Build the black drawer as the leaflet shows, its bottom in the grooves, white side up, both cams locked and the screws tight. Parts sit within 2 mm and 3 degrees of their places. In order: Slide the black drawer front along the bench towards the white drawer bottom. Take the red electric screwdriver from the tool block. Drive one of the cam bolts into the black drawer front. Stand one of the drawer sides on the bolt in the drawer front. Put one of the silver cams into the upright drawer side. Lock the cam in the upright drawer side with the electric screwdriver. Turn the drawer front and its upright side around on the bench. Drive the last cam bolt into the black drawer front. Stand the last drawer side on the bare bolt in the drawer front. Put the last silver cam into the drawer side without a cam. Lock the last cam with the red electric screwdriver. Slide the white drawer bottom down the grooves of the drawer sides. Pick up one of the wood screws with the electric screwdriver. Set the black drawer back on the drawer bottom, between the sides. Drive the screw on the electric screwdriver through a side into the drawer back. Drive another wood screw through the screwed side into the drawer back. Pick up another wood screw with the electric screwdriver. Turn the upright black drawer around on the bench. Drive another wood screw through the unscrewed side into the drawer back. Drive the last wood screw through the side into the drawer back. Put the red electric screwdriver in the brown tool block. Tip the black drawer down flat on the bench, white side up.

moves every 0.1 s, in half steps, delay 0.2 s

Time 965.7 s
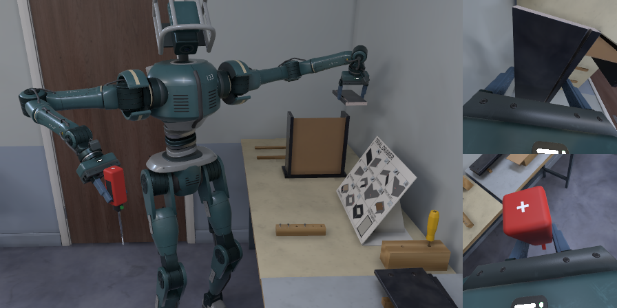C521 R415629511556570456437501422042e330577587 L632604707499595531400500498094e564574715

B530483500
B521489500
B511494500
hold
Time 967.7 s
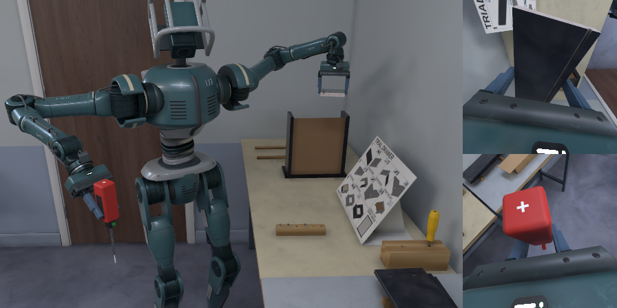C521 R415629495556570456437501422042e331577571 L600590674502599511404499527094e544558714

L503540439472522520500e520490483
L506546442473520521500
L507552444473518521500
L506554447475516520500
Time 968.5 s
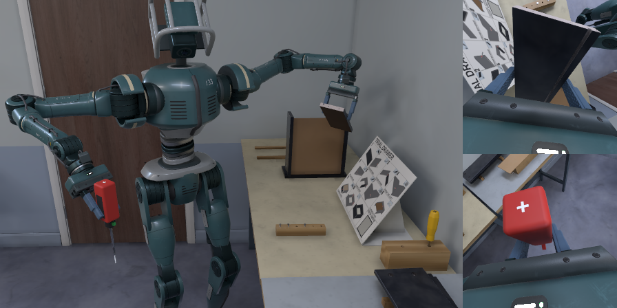C521 R415629495556570456437501422042e331577571 L601611649470592475418489556094e556563707

L478562452473512524500
L472562454473512524500
L465562454472512522500
L460564454472512522500
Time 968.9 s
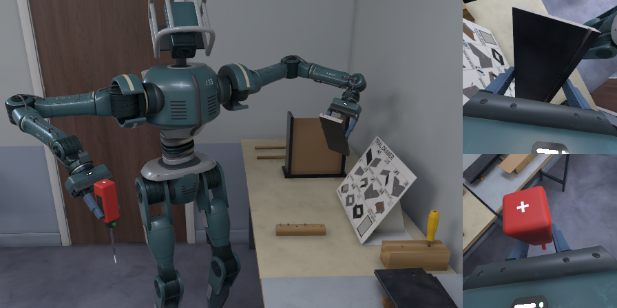C521 R415629495556570456437501422042e331577571 L597624639452579461426488567094e561568702

L452564456472510522500
L446562458472510522500
L438560458472510522500
L434560458472508522500
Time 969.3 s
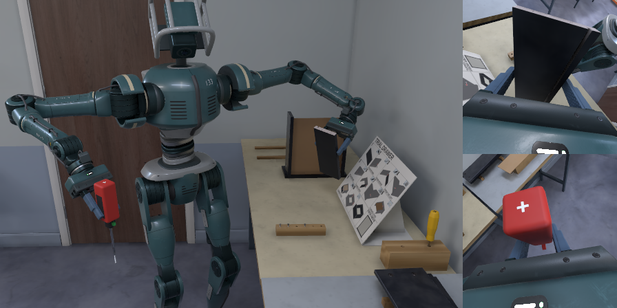C521 R415629495556570456437501422042e331577571 L586638629437560451434492575094e566572696

L428562460472508522500
L429560465473508521500
L446558475480506514500
L468556486489502508500
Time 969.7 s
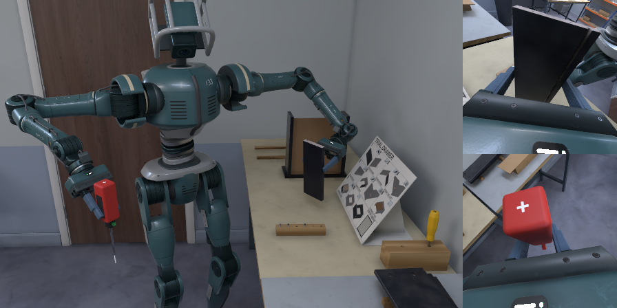C521 R415629495556570456437501422042e331577571 L572651620425538445440497580094e572579688

L485550493
L496542498498500501500
L500530500
L500520503
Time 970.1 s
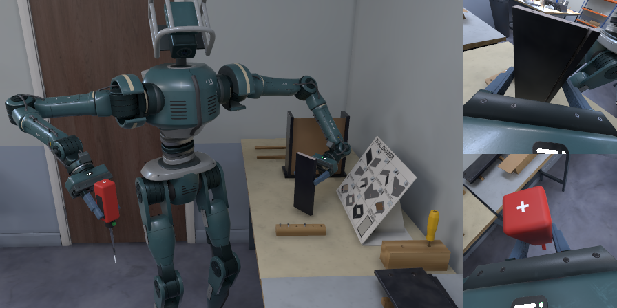C521 R415629495556570456437501422042e331577571 L567662618423532444441500581094e574586682

L500518503
hold
hold
L498514501
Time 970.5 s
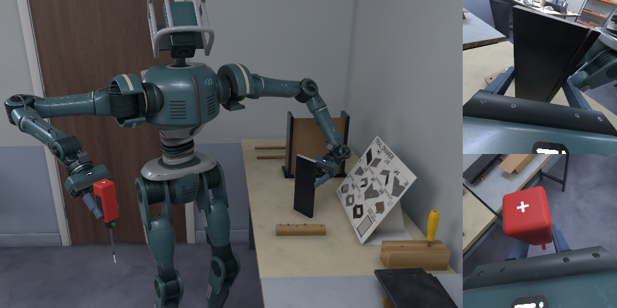C521 R415629495556570456437501422042e331577571 L568662618423530444441500581094e574587680

L498510501
L498506501
L498502501
hold
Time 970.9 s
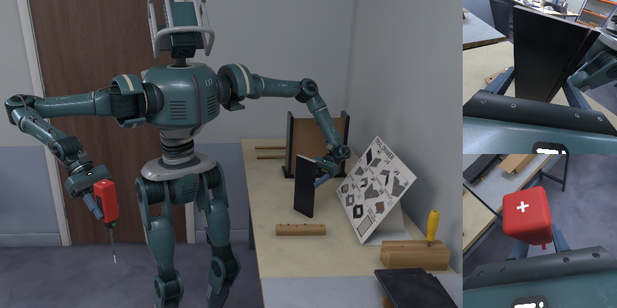C521 R415629495556570456437501422042e331577571 L567662618423531444441500581094e574587681

hold
L501502502502500499515
hold
hold
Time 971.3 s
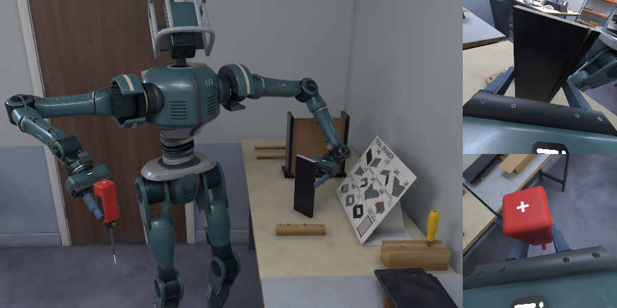C521 R415629495556570456437501422042e331577571 L567662618423531444441500581094e574587681

hold
hold
hold
hold
